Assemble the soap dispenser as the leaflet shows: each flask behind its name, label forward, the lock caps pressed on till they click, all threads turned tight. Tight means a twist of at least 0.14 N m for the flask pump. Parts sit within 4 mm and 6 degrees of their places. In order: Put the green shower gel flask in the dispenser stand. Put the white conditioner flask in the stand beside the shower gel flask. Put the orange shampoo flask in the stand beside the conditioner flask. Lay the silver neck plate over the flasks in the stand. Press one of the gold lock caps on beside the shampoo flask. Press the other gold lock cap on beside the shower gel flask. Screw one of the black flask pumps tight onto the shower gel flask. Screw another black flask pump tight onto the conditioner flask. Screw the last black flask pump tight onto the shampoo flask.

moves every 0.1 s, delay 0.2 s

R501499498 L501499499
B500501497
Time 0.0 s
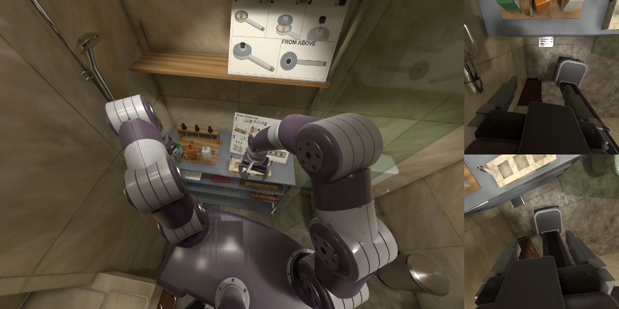C554 R524654333500600499594499465094e540546288 L423666363500600499594500465094e446560319

B501504488
L500499498 B502508475
R500500500 B502512463
B503516452
B504519442
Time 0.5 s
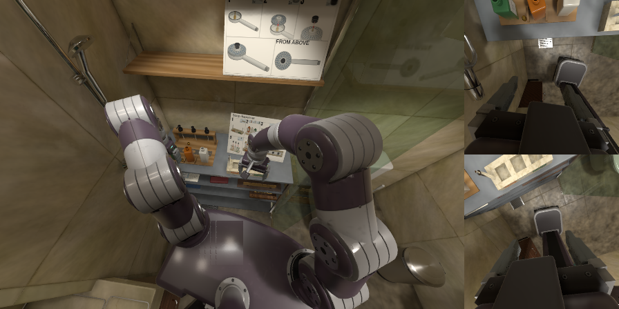C554 R524654333500600499594499465094e540546289 L423665363500600499594500465094e445560319

B505521434
B505523428
B506524423
B506525421
R501499499 B506525421
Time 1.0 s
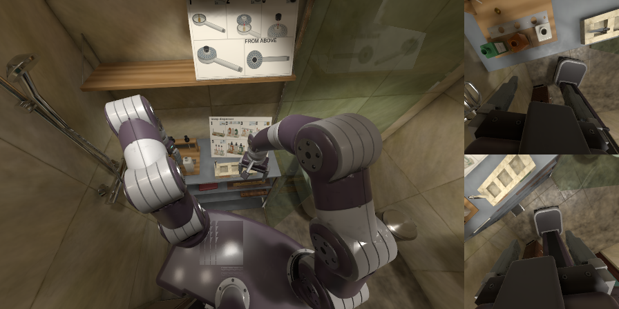C554 R524654333500600499594499465094e540546288 L423666363500600499594499465094e446560320

B505525423
B505523427
B505521434
B504518442
B503515452
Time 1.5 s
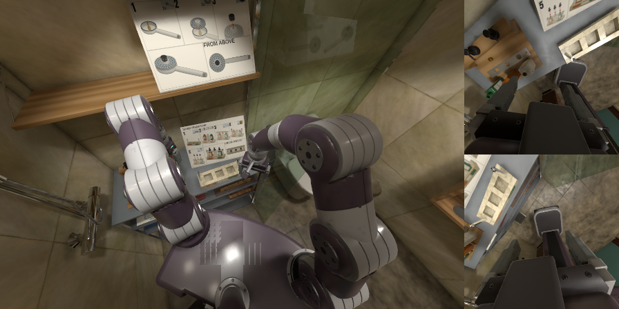C554 R525654333500600499594499465094e541546288 L423666363500600499594499465094e446560319

B502512463
B502509475
B501504487
hold
hold
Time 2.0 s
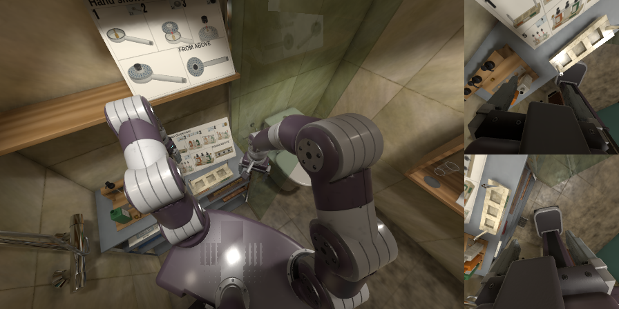C554 R524654332500600499594499465094e541546288 L423666362500600499594500465094e446560319

hold
hold
hold
L493502494500496500500
L485504486500490500460
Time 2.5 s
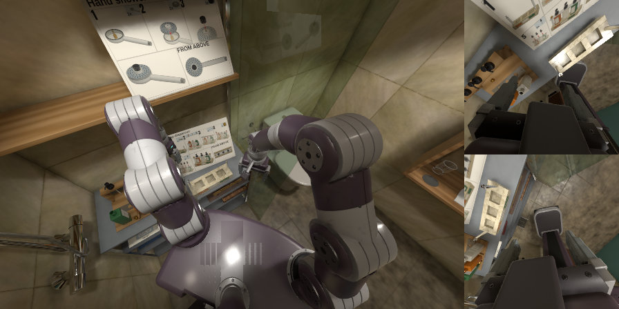C554 R524654333500600499594499465094e540546288 L423666363500600499594500465094e446560320

L473508476500483500460
L462511468500477500474
L455514463500473501500
L452514461500471501500
L452515460500470501500
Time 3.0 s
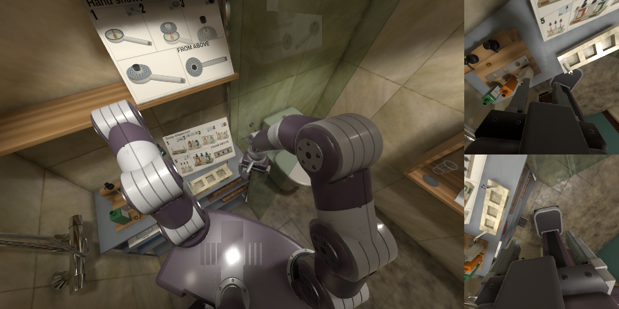C554 R524654333500600499594499465094e540546288 L407671350501600499600499497048e436562315

L452515460500470501500
L451514460500471501500
L451514460500471501500
L451514460500471502500
L452515460499471502500
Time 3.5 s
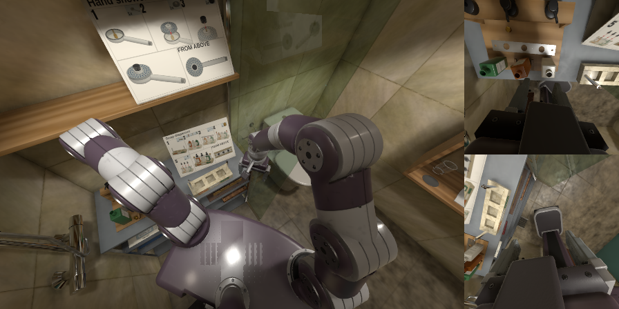C554 R524654333500600499594499465094e540546288 L382679330502600500587498549048e420570307

L452517461499471501500
L454520462500472501500
L458524465500474502500
L463526469500477502500
L475523479499484501500
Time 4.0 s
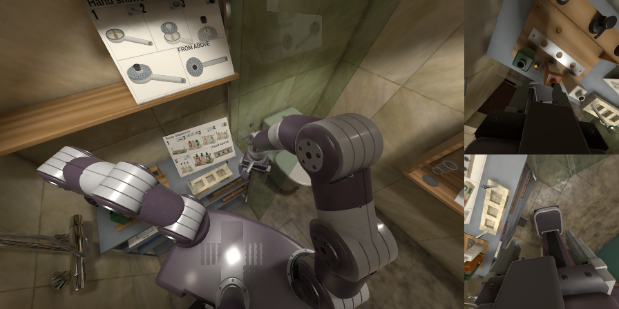C554 R525654333500600499594499465094e541546288 L358690311501600501552499586048e404584297

L487519489499491501500
L496510496
L500503499
hold
hold
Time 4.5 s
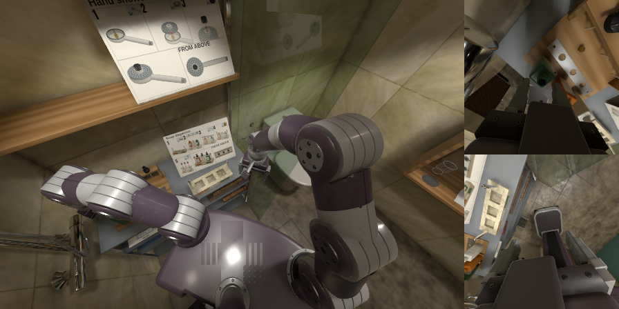C554 R525654333500600499594499465094e541546288 L350698305501600500537500593048e399593294

hold
hold
L501498500
hold
hold
hold
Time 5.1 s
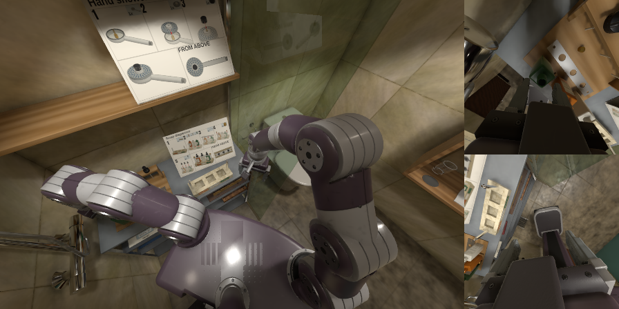C554 R525654333501600499594499465094e541546288 L350698306500600500538500593048e399593294

hold
L501508499
L501516499501499500500
L502520500
L501518500500500501500
L501511500
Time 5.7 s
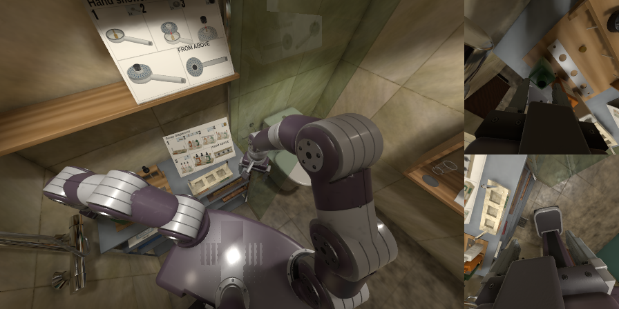C554 R525654333500600499594499465094e541546288 L350703305501600500537499593048e398597294

hold
hold
L501499499500500500460
L501499499500500500460
L501499499500500500460
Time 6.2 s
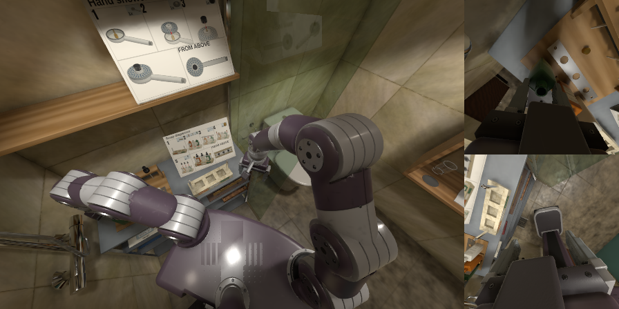C554 R525654333500600499594499465094e541546288 L350707306500600500537500593048e398600294

L501499500500500500490
L501499500500500500490
L501499500501500500490
hold
L501499499
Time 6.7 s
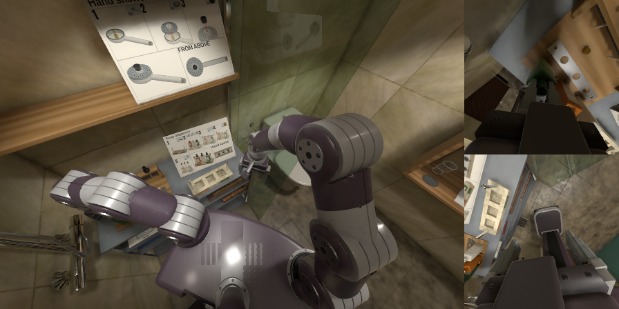C554 R525654333500600499594499465094e541546288 L350707306500600500537500593022e398600295

hold
hold
hold
L503489499
L507479497500502500500
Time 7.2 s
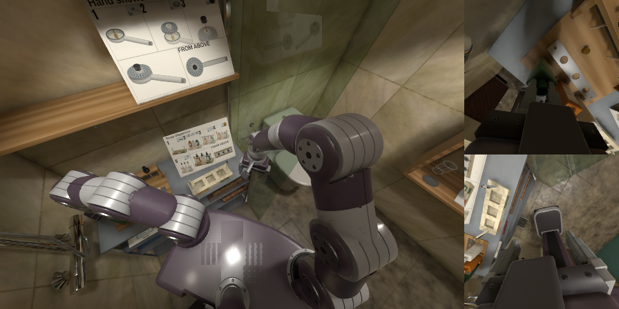C554 R525654333500600499594499465094e541546288 L350707306500600501537499593022e398600294

L519469492500507501500
L536467487499513500500
L551474485499518499500
L560485486499520499500
L564492496500519499500
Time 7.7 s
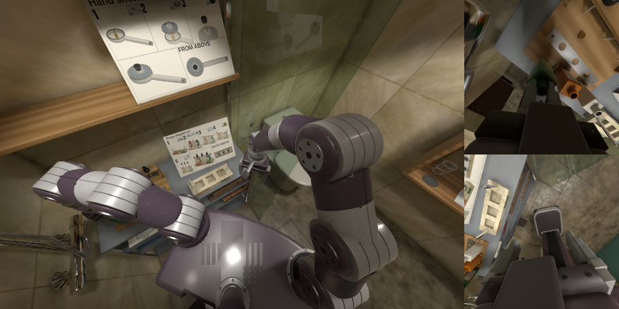C554 R525654333501600499594499465094e541546288 L364694301499600501552500585022e406582292

L565494508500518499500
L564494518499515499500
L563493523499513499500e532483517
L561493527500512499500e534487519
L560493530501511499500
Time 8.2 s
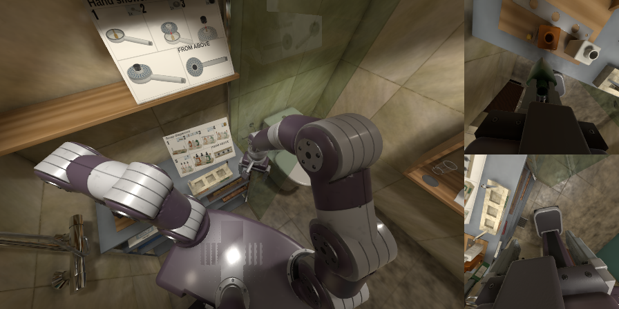C554 R524654333501600499594499465094e541546288 L393691305499600500574501568022e419571294

L560493533501510498500
L559493534501510498500
L558493535501511499500
L557493536501511499500
L557493537500512498500
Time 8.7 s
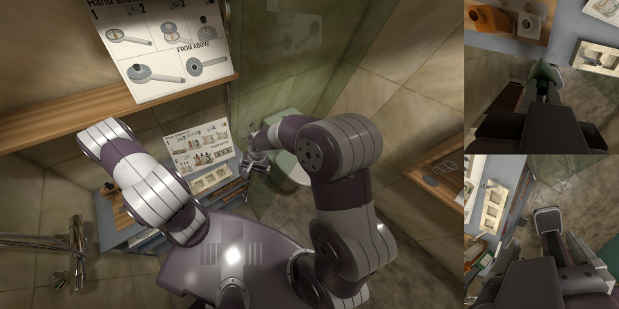C554 R524654333501600499594499465094e540546288 L426687323498600500586501550022e441563308

L557492538500514498500
L556493540501517498500
L554493542501520498500
L550494545501524498500
L547496548501527499500
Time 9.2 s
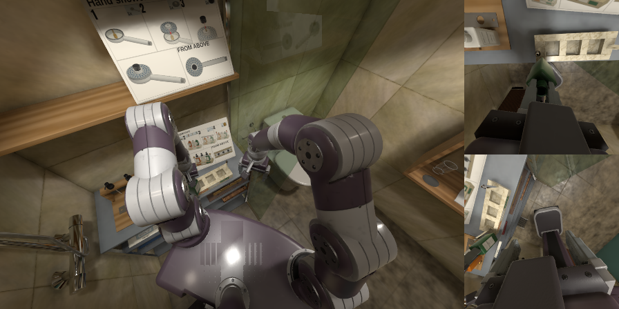C554 R524654333501600499594499465094e540546288 L454684343499600499597502524022e460562319

L546500549501528499500
L545503549501527499500
L542508546501525499500
L537513540501521499500
L526516527501514499500
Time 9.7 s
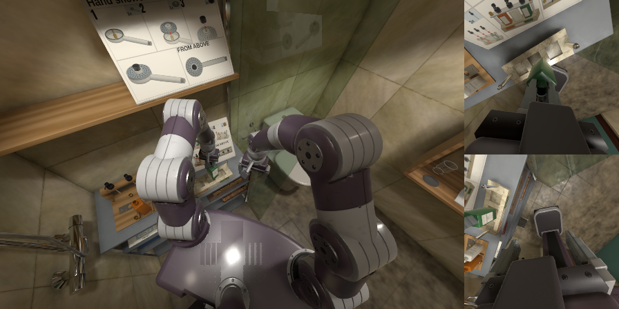C554 R524654333501600499594499465094e540546288 L476685368499600499597501477022e473569331

L514516515501508499500
L506510505
L502503501
hold
hold
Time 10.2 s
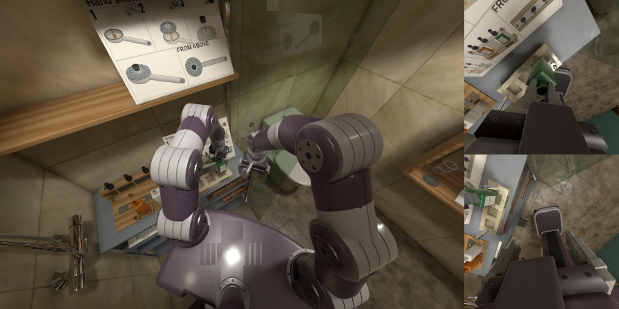C554 R524654332500600499594499465094e540546287 L484692376500600500593500463022e477577337

hold
hold
L499504497
L497508494501500500500
L496511494501499499500
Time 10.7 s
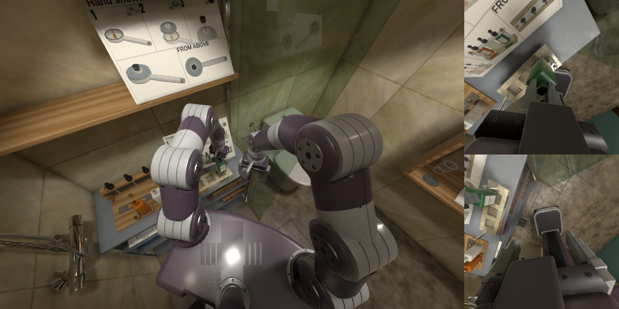C554 R524654332500600499594499465094e540546288 L484692376500600500593500463022e477577337

L498511496
L499511497
L500511498
L500511499
L501510499
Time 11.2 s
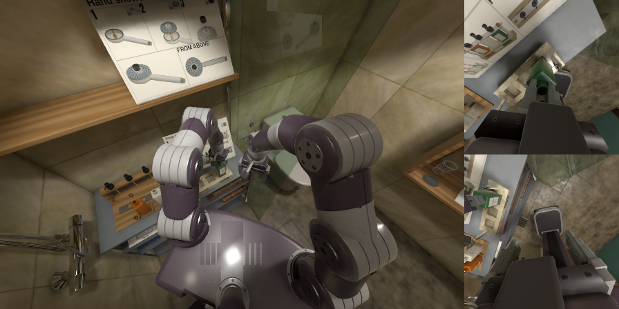C554 R524654332500600499594499465094e540546288 L482698375501600501593500464022e477581338

hold
L501501499
hold
hold
hold
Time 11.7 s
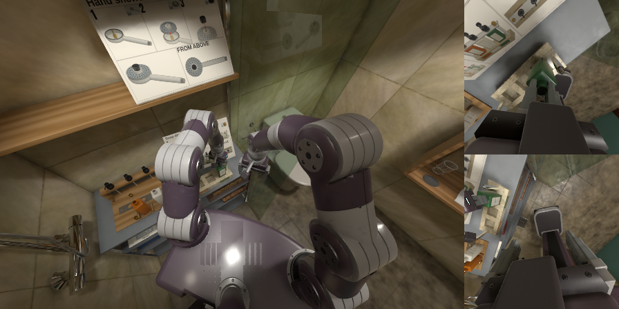C554 R524654332500600499594499465094e540546288 L482702375501600501593500464022e477585340

hold
L501498498
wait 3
L501499498500500500522
hold
hold
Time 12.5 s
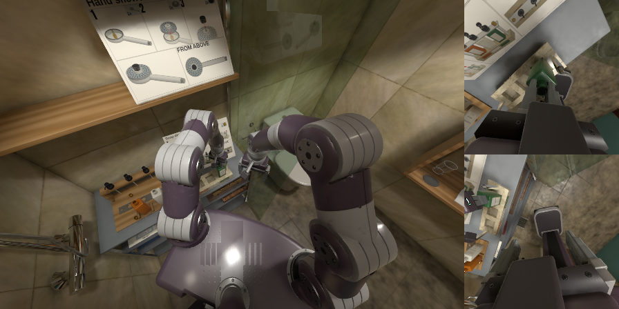C554 R524654332500600499594499465094e540546288 L482702375501600501593500464024e477584340

hold
hold
hold
L500489499
L499478498
L497469497500496500500
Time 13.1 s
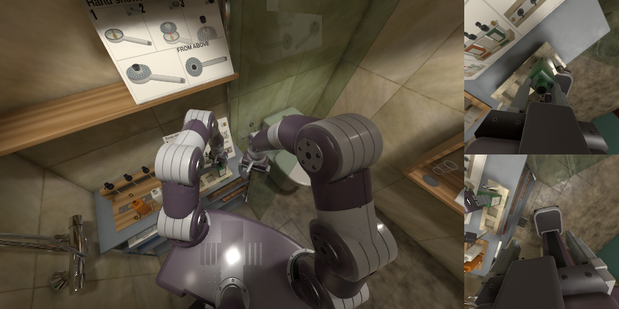C554 R524654332500600499594499465094e540546288 L482702374501600501593500464044e477583339

L491467494500490500504
L475471487500478500500e484476483
L459479480499468500500e476480483
L447488474499468500500e470486484
L442495472499472500500
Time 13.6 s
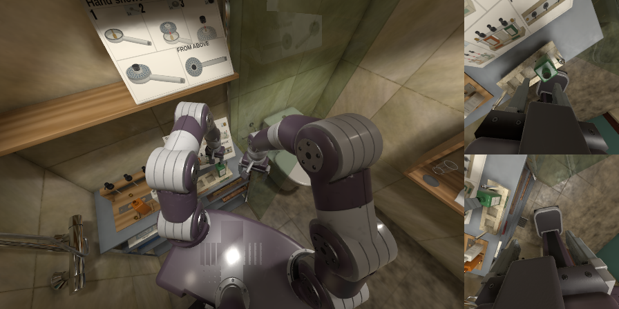C554 R524654332500600499594499465094e540546288 L475687371501600502599500486048e470570331

L440499471499476501500
L439501470499478501500
L439501470499478501500
L440502470499478501500
L440502470499476501500
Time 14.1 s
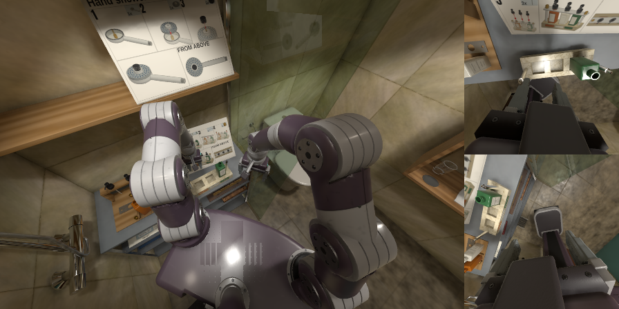C554 R524654333500600499594499465094e540546288 L445686357501600501595499532048e452567324

L439503469499474501500
L439505470499472501500
L441509470499471502500
L445515472499470502500
L452519475500472501500
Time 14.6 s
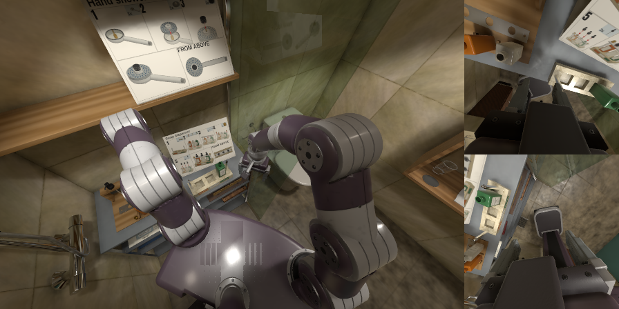C554 R524654333500600499594499465094e540546288 L413688343501600501570498571048e432570317

L467520482500480501500
L482519489499489501500
L494512495
L499504498500498501500
L501499499
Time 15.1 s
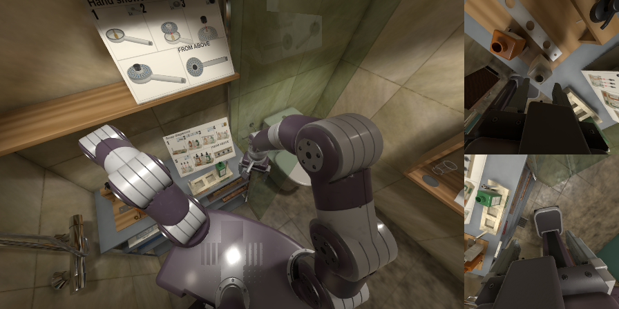C554 R525654333500600499594499465094e541546288 L396698334501600500541499591048e421579314

L501499499500500501500
hold
L500499499
hold
hold
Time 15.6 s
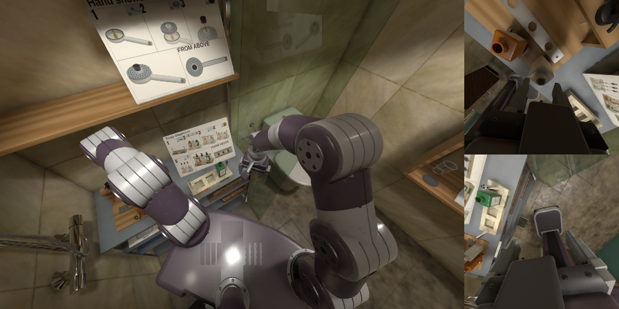C554 R524654333500600499594499465094e540546288 L395698334500600500540500591048e421579314

L501507498
L501516498
L501520498
L500518499
L500510499
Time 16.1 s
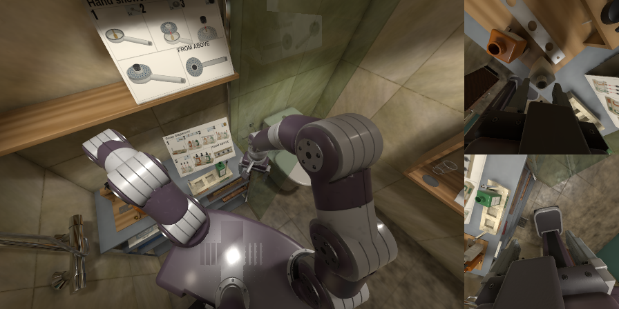C554 R524654333500600499594499465094e540546288 L395704334500600500540500591048e419584315

L501502499
hold
L501499498500500500460
L501499499500500500460
L500499499500500500460
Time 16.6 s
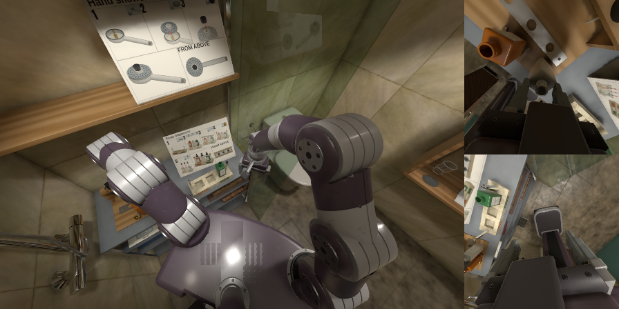C554 R524654333500600499594499465094e540546288 L395707334500600500540500592044e419586316

L500499499500500500490
L501499499500500500490
L501499499501500500490
hold
hold
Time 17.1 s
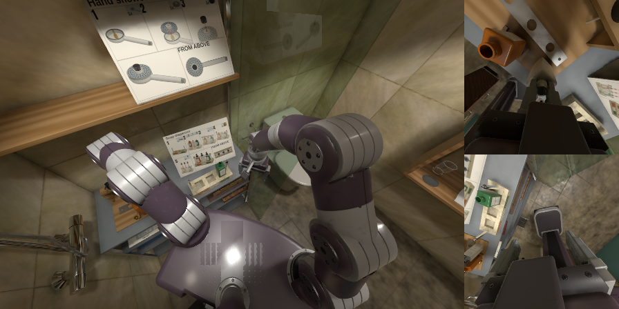C554 R524654333500600499594499465094e540546288 L395707334500600500540500591022e419586316

hold
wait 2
L503489501
L507479504500502500500
L518469513500506500500
L532466523500510500500
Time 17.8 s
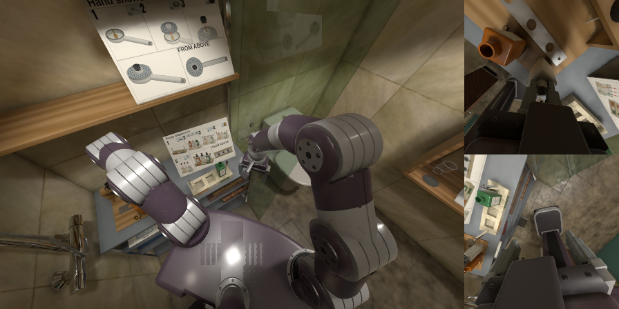C554 R525654333501600499594499465094e541546288 L396704334500600501540499591022e421583315

L544472532500514500500
L551481537500517499500
L554487540500520499500
L552489540500524499500
L544492531500532499500
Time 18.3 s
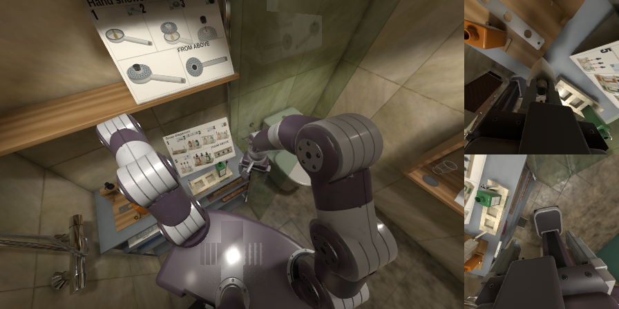C554 R524654333501600499594499465094e540546288 L415691349499600500561501580022e437572323

L535494522501540499500
L530495514501544499500
Re500500501 L531496510500544500500e519500503
L544497507500541500500
L558499505500537500500
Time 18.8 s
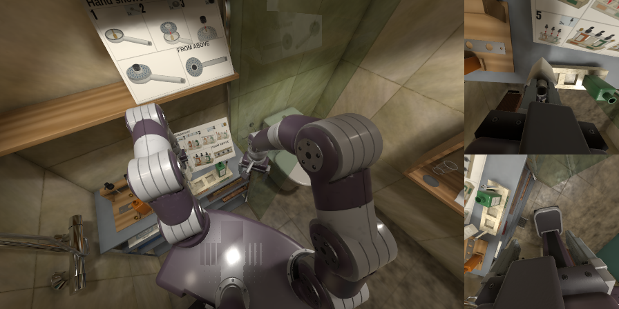C554 R524654332501600499594499465094e540546288 L435688362500600500597500525022e449571328

L563503503500530500500
L558508502500524499500
L540513500500516498500
L522516500501509499500
L509511499
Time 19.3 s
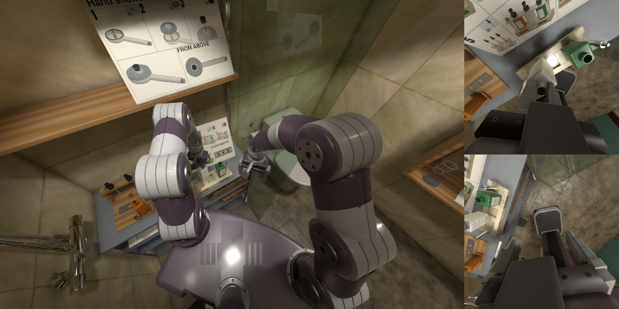C554 R524654333500600499594499465094e539546288 L462690365499600500595501469022e465573331

hold
hold
hold
L501504498500500499500
L501510498
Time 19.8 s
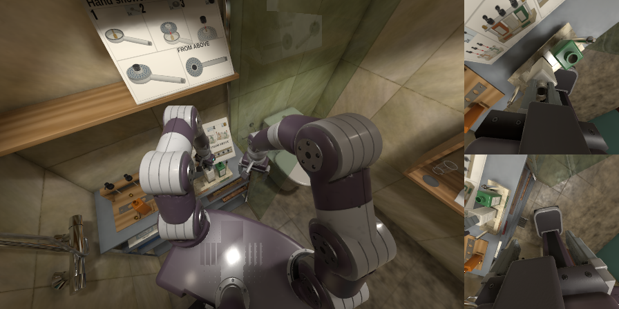C554 R524654332501600499594499465094e540546288 L466694365500600501594501465022e467575332

L500512498
L500512499500500500500
L501512498
L501511498
L501506498
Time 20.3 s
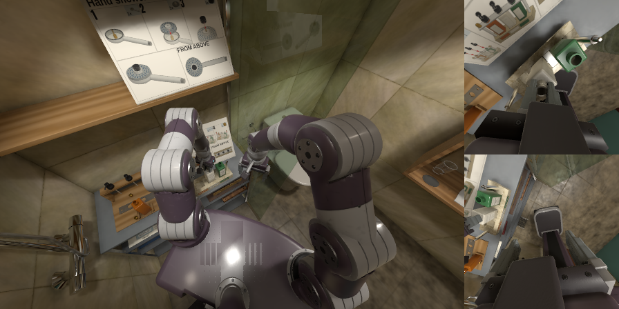C554 R524654332500600499594499465094e540546288 L466700365500600500594500465022e467580335

hold
hold
L501499498500500499522
hold
hold
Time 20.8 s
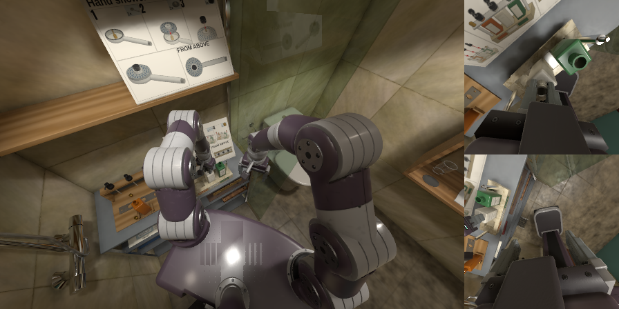C554 R524654332500600499594499465094e540546288 L466702365500600501593500465023e466582336

hold
hold
hold
L500489499
L499477499
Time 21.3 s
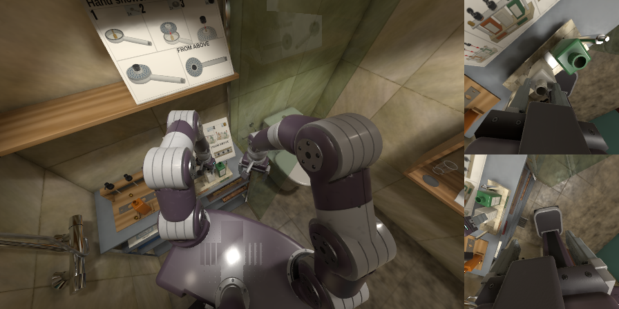C554 R524654332500600499594499465094e540546288 L466702364501600500594499465044e466582336

L495468497500502501500
L488465492499505501504
L470470483500510500500
L452480475500514500500
L441490470499514501500
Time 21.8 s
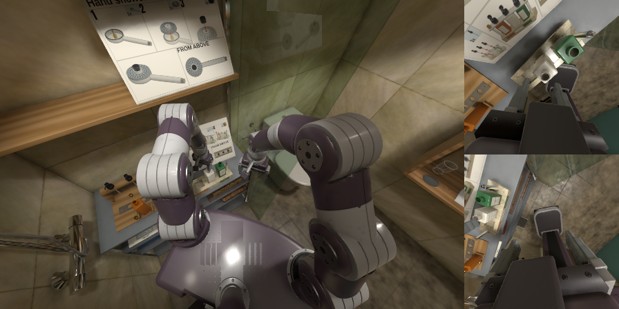C554 R524654332500600499594499465094e540546288 L462689363501600500592500460048e465572331

L438496468499511501500
L438499467499509501500
L438500467499508502500
L438501467500508502500
L438501467500509502500
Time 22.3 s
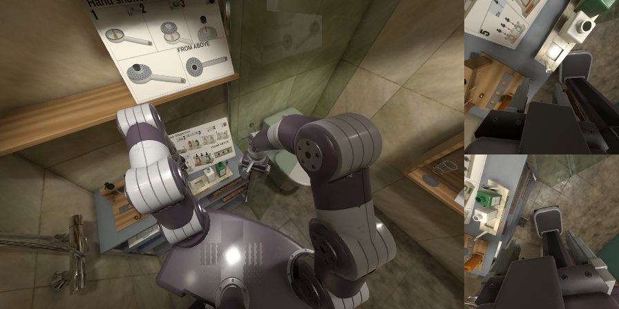C554 R524654333500600499594499465094e540546288 L429685346502600500580499440048e443566319

L438502466499510502500
L438503466499510502500
L439506466499511502500
L440509467499512502500
L443514469499512502500
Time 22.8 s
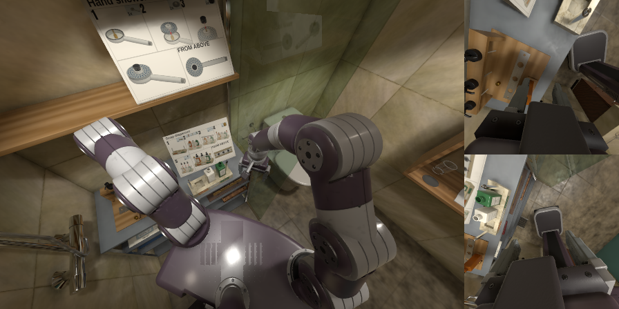C554 R524654333500600499594499465094e540546288 L396687330502600501568499427048e424570309

L450519473499511502500
L466521481499508501500
L481520488499505501500
L493512494
L499504498500501502500
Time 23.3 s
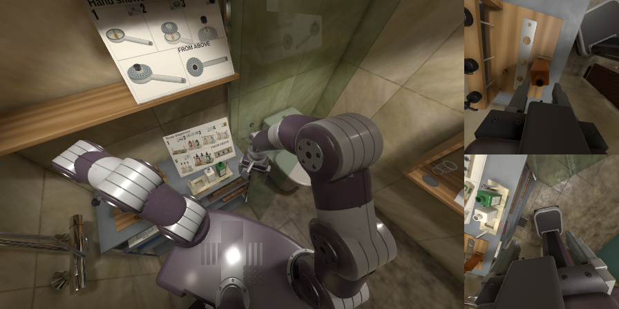C554 R525654333500600499594499465094e541546288 L376696320502600500556499417048e412580304

hold
hold
L500509500
L500518501
L500522501
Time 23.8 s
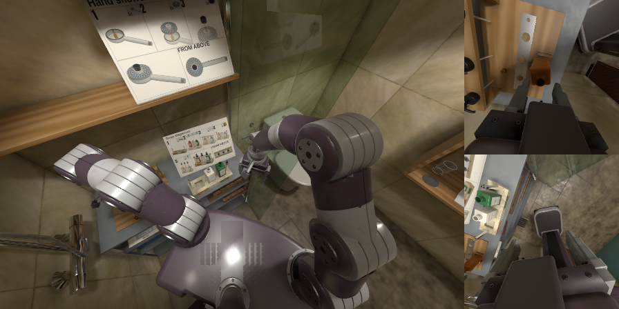C554 R524654333500600499594499465094e540546288 L374700319500600500554500416048e409585304

L500519500
L501511499501499501500
hold
hold
L501499500500501500460
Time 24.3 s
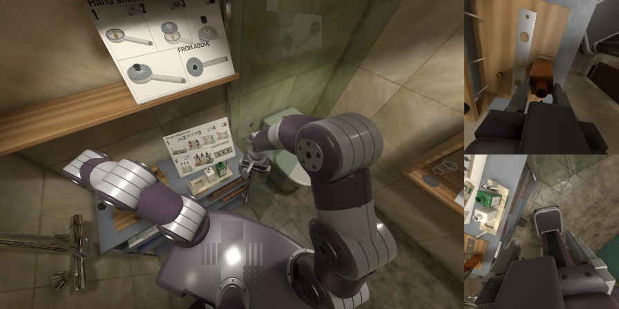C554 R525654333500600499594499465094e541546288 L374708319500600500555500417048e408591304

L500499500500501500460
L500499500500500500472
hold
L501499499
hold
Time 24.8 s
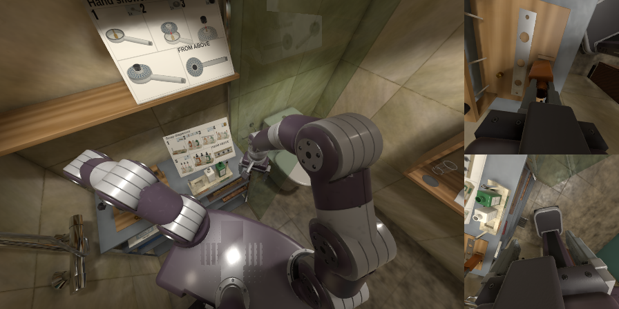C554 R525654333501600499594499465094e541546288 L374708319500600500555500416022e407591304

hold
L503489500500499500500
L508478501500497500500
L524469504500490500500
L542468507500482500500
L556474509500476499500e534468505
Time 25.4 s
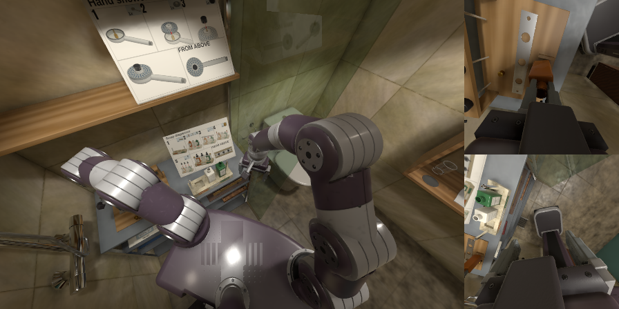C554 R525654333501600499594499465094e541546288 L375703320500600500556500417022e410587304

L563482511500472498500e537477507
Re499500499 L566488512501469498500e536480510
L567491513501468498500
L567492514501465498500
L567490515500462498500
